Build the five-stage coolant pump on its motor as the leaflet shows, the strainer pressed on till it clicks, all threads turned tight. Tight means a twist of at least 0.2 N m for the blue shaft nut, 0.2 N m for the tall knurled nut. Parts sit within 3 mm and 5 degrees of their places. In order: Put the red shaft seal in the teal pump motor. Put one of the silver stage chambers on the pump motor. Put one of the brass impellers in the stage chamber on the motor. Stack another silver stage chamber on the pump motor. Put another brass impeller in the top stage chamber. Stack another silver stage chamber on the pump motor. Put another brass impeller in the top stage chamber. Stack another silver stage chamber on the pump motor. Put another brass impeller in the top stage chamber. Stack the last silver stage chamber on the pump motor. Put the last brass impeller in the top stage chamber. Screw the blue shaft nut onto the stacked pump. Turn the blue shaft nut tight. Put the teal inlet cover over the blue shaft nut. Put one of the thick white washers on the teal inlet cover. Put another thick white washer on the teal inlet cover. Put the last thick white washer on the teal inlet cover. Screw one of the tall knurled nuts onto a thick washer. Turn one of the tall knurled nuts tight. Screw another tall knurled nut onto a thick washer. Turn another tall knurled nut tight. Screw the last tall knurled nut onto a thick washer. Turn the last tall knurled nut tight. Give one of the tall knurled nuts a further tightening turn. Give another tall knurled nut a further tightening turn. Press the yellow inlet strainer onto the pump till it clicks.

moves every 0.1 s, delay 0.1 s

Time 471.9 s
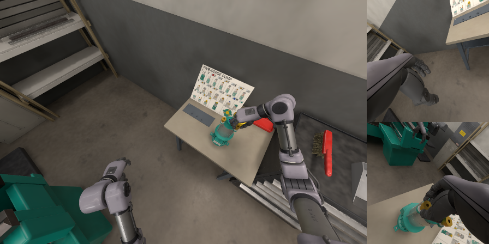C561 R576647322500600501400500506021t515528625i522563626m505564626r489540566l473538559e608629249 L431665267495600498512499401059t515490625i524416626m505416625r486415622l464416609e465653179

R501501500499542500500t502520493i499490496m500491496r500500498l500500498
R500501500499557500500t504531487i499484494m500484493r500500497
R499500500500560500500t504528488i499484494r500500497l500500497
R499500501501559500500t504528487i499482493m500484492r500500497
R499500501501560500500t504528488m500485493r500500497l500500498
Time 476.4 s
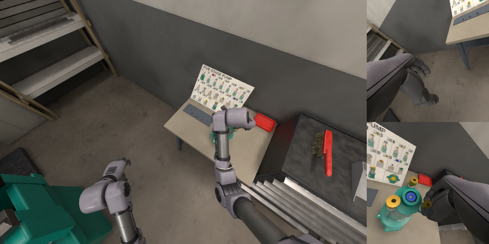C561 R575647323500600501589500546016t516532623i522562625m505564624r488543556l472540551e549646245 L431665267495600498512499401059t515490625i524416626m505416625r486415622l464416609e465653180

hold
hold
hold
R500500500500500500500
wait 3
R501500499499504500500t501517494i499491497m500491496
R502499499t500504499i500498499m500498499
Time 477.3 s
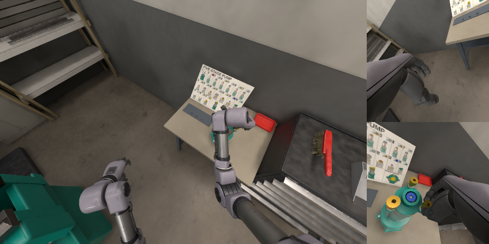C561 R575647323500600501590500544016t516532623i522562625m505564624r488543556l472540551e549646245 L431665267495600498512499401059t515490625i524416626m505416625r486415622l464416609e465653180

R501500499499482500500t500499500i500501500m500501500
R501500498500455500500
R501500498500441500500i500501500m500501500
R501499499500439500500t499500500i500501500m500501500
R501499500500439500500t499498500i500503500m500504500
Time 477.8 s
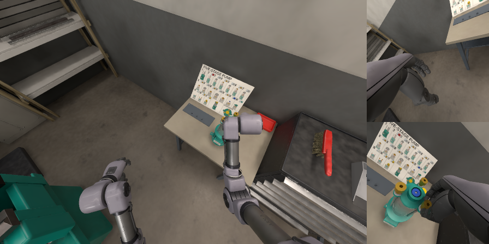C561 R575647322500600499538500593021t517529624i522565625m505566624r488543556l472540551e565650238 L431665267495600498512499401059t515490625i524416626m505416625r486415622l464416609e465653180

R501499499501441501500t499498499m500502500
R500499498500440501500i500501500
R499499498500440501500i500499500m500499500
R499500499500441502500t500498500i500499500r500498503l500499503
R500500499499440502500t499497502i500501501m500501501r501497511l501497509
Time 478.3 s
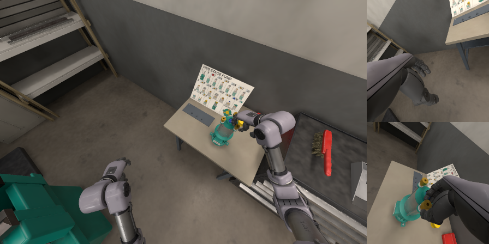C561 R575648322502600500437501578025t516527623i522566625m505567624r488543556l472540552e609636235 L431665267495600498512499401059t515490625i524416626m505416625r486415622l464416609e465653180

R501499499500438502500t499501502i500498501m500497501
R500498500500440502500t500503500i500496500m500496500r500499506l500499505
R499498500500457502500t500507500i499494500m500495500
R499499500500480501500t500504499i500497499m500499499
R500501499500513500500t501515496i499493498m500494498r500500498l500501498
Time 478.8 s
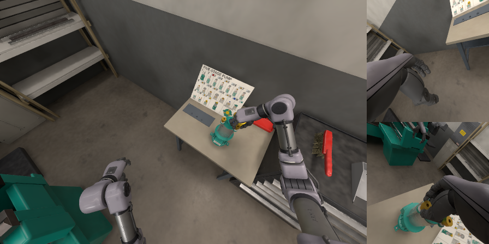C561 R576647322500600500400500507021t515528625i522563626m505564625r489540566l473537560e608630248 L431665267494600498512499401059t515490625i524416626m505416625r486415622l464416609e465653179

R500501499499542500500t503529488i499486495m500487494r500500497l500500497
R499500499500557500500t505539481i498480492m500481491r500500497
R499500500500560500500t505537482r500500497l500500498
R499500501501559501500r500500497l500500498
R499500501501560500500t506533484i499482492m500482491r500500497l500500498
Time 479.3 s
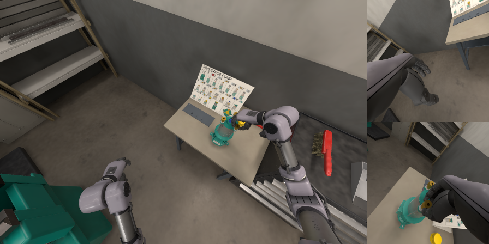C561 R575647322500600499436501577016t514532623i522562625m505564625r489540562l473538556e612633236 L431665267495600498512499401059t515490625i524416626m505416625r486415622l464416609e465653180

R500500501501561500500t506531486i499483493m500484492r500500497l500500498
R500499502500561500500t505527488i499485494m500486493r500501497l500501498
R501499501499561499500t504526489i499486495m500487494l500501498
R501500501499560499500m500488495r500501498l500501498
R500500500499560498500r500501499l500501498
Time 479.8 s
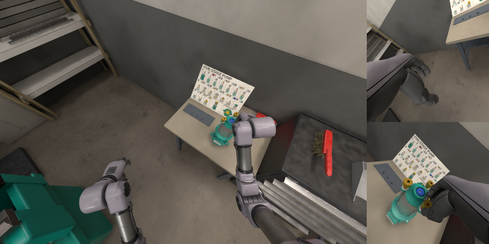C561 R575648322498600500549501587016t516531624i522562625m505563624r488541557l473539553e563650238 L431665267494600498512499401059t515490625i524416626m505416625r486415622l464416609e465653180

R501499500499558498500t502523491i499488496m500489496r500501499
R500499500499544498500t500510497i500495498m500495498l500500501
R501499500500523499500t500499500i500499500m500500499r500499501
R501500499500491500500i500500499m500500499
R501500499499460500500t500499500i500501500m500500499
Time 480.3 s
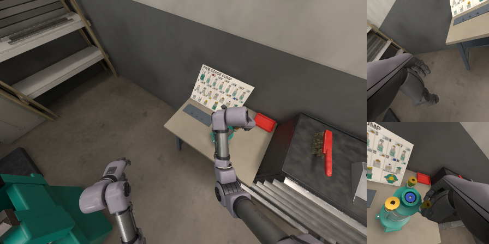C561 R575647323500600500587500548020t516529624i522564625m505565624r488541557l473539553e550646244 L431665267495600498512499401059t515490625i524416626m505416625r486415622l464416609e465653180

R500500498500443500500m500501500
R500499499501438500500t499499499i500502500m500502500
R500499500501438500500t499497500i500503500m500503501
R500499499500438500500t500497500i500503500m500502500
R499499498500441500500i500501500m500501500
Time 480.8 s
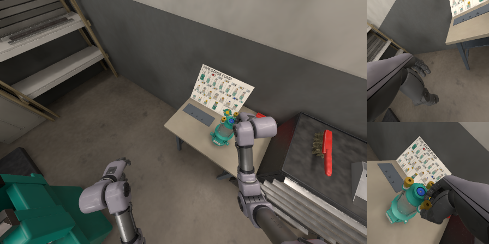C561 R576648322501600500500500600026t515526624i522568625m505567624r488541557l473539553e583648235 L431665267495600498512499401059t515490625i524416626m505416625r486415622l464416609e465653180

R498499498500441501500t500499500r500500501l500499501
R498500498500440502500r500499505l500499503
R500500498499438502500t499499501i500501500m500502501r500499508l500499506
R500499499500438502500t499502501i500497500m500498501
R500498500500439502500t500504501m500497501r500500504
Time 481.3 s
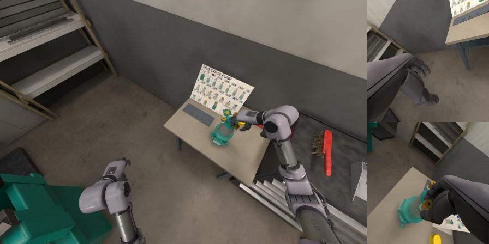C561 R576648321502600499418502557028t515525624i522568625m505568625r489540564l473538558e612633237 L431665267495600498512499401059t515490625i524416626m505416625r486415622l464416609e465653180

R499498500500451502500t500506500i500496500m500495500l500500501
R499498500500474502500t500506500i500496501m500500499
R499500499500507501500t500502499i500501500m500499499
R499500500500537500500t501518494i499493498m500492497r500500498l500500499
R499501500500553500500t503531486i499486494m500485494r500500497l500500497
